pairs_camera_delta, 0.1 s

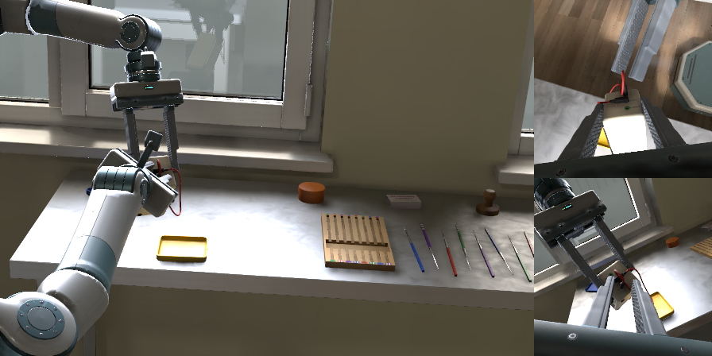R -202 -6 1625, 10 -10 99, 80 60 -2, 28. L -210 -17 1686, 14 99 -6, -92 10 -38, 60. Camera 786, 6 -94 -35

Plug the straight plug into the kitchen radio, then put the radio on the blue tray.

R: position x=-5 y=+5 z=-50 rotation rx=+0.0 ry=-0.1 rz=+0.0 | L: position x=+4 y=-2 z=+11 rotation rx=+2.2 ry=-1.8 rz=+1.0 grip=-10
